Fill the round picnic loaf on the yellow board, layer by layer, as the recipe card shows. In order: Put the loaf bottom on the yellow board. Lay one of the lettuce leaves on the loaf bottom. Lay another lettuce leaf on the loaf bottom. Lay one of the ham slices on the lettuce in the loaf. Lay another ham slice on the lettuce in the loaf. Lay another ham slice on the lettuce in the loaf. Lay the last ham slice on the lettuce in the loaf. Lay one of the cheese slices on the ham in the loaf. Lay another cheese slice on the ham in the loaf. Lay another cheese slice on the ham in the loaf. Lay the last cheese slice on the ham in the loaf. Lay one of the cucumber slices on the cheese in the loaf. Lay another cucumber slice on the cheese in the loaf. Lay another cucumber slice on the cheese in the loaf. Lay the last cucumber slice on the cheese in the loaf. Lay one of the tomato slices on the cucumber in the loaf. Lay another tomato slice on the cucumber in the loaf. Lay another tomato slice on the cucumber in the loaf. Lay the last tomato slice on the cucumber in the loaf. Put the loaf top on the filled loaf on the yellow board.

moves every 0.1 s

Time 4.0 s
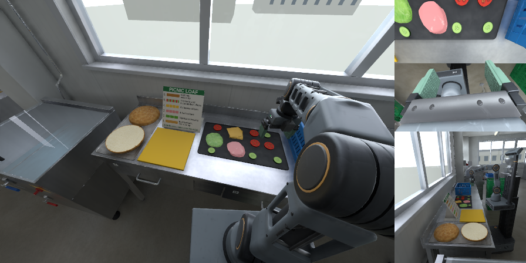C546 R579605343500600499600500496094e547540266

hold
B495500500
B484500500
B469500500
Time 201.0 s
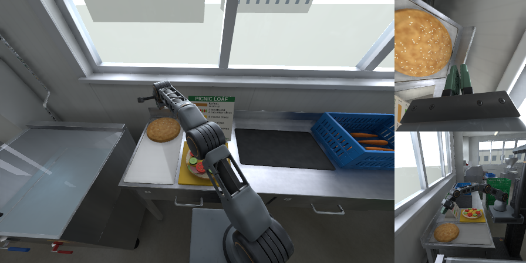C546 R444616414466578553458437565006e506581316

hold
hold
R499512502501500501500
R498524503502500502500
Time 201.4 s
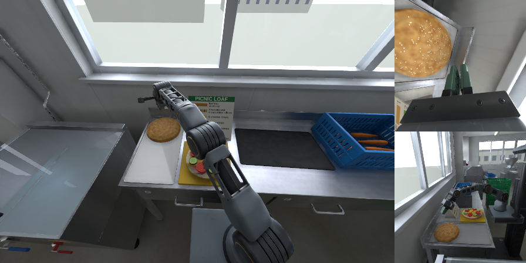C546 R443618414466577554459436565006e506581316

R498536505503500502500
R497542505504500502500
R498544504504500502500
R498539503504500502500
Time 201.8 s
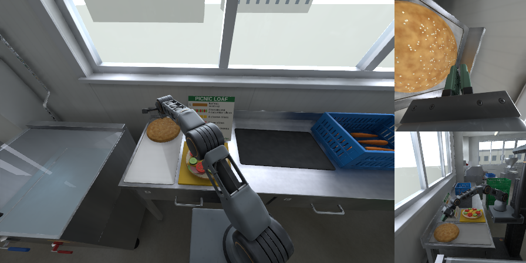C546 R442635416463573558461432561006e506583317

R499534502
R499529501501500501500
R500525500
R501520500
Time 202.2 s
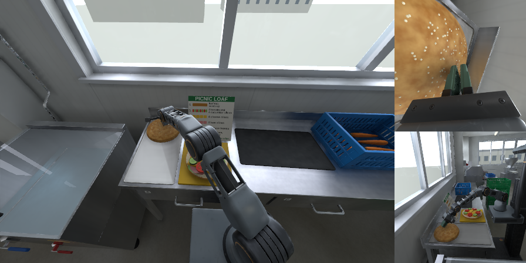C546 R442649417462571560462430560006e505588319

R501512500
hold
hold
R500502496
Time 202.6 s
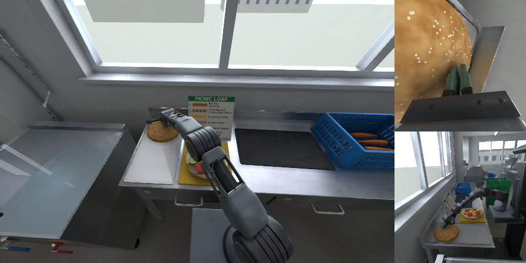C546 R442652417462571560462429560006e504589319

R499502490
R499501481
R498501473
R498501467
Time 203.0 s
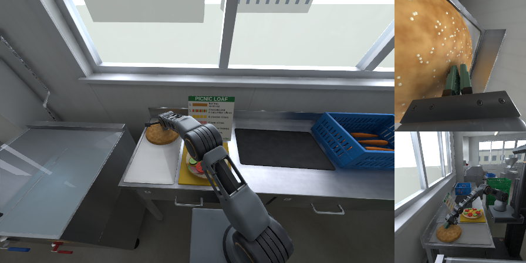C546 R442652409462571560462429560005e504582315

R498502464
R498502463
R498501463
R498501463
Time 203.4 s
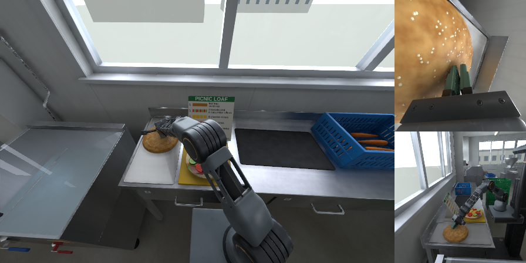C546 R441652394462571560462429559005e505571307

R498502463
R498502462
R498502462
R498502463
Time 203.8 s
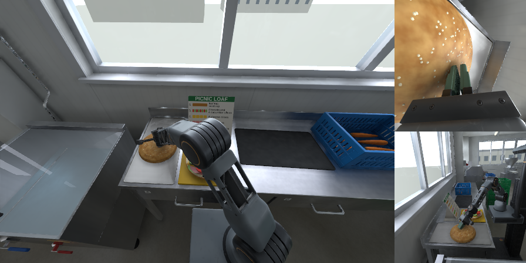C546 R441652378462571560462429559005e505564299

R498502463
R498502463499500500500
R499502463
R499502465
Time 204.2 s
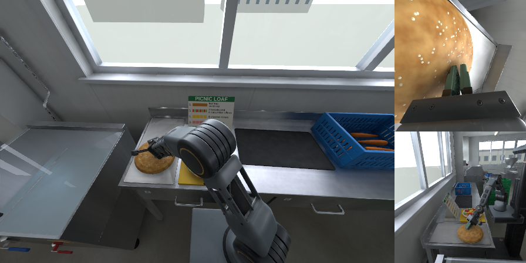C546 R440652362462571560462429560005e505558291

R498501469
R498501475
R499502482
R500502490
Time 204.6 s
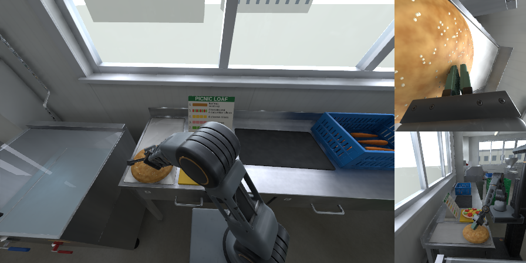C546 R439652351462571560462429560005e505556286

R500501496
hold
hold
hold
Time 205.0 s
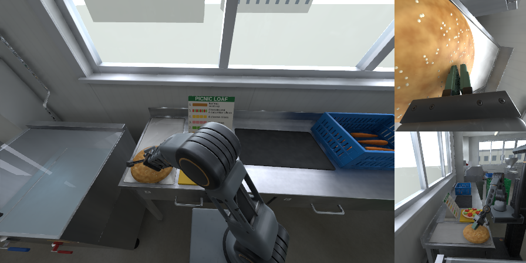C546 R440652349462571560462429560005e505555285

R500491502498501500504
R500483505496503499504
R501487509494505498503
R501495512492506498503
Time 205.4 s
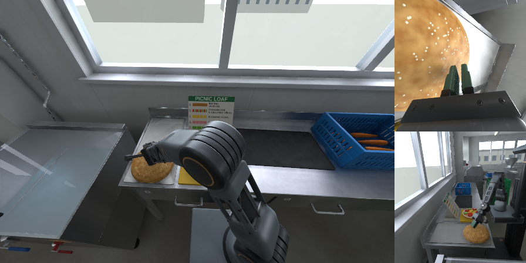C546 R440648352467576556464435567009e507554285

R501500513491507498500
R501500512491507498500
R501501513490507497500
R501502519486510496500
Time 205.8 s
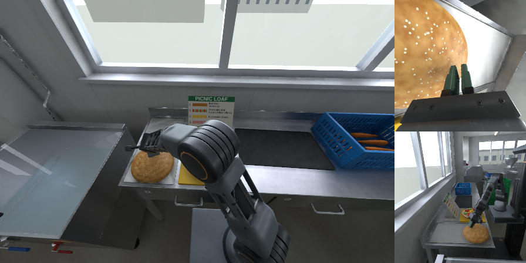C546 R440648358476585548470447579008e506557289

R502503525481514495503
R501502528477516495503
R501502529475517494495
R501502527477516494500
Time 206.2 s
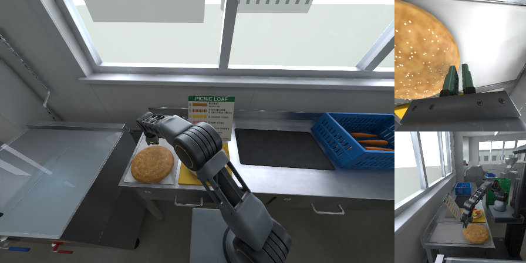C546 R440649369491597523486476596011e500569301

R501503523481514496500
R501504520485512497500
R501510514489508497500
R500520508494505498500
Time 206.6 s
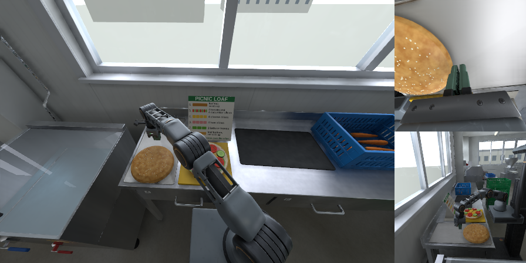C546 R441653377499600498503502600003e496591313

R500525503498502499500
R501524501
R500517501
hold
